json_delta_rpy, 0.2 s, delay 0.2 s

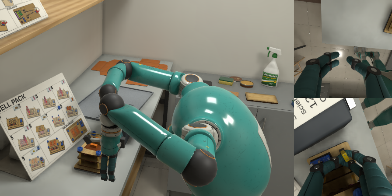R 409 1 32, -10 4 -99, -83 55 10, 0, tips 0 -5 142, 12 11 147, -12 -1 142. L 360 392 171, 0 0 -100, -8 -100 0, 17, tips 0 18 145, 12 -17 146, -12 -17 147. Base. Camera 229 1320 858, 3 -91 -41, -100 -6 6

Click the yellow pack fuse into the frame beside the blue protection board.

{"right": {"position": {"x": 1.0, "y": -0.2, "z": 3.8}}}
